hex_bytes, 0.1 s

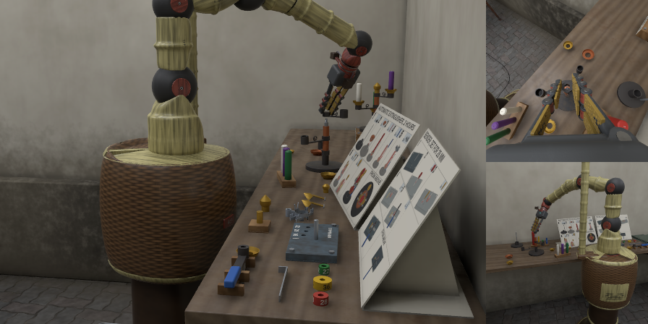R 291 281 2107, -28 80 53, 88 -1 48, 23. Camera 499, 0 22 98, 100 1 0

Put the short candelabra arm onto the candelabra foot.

7E57FA821800800800FFF
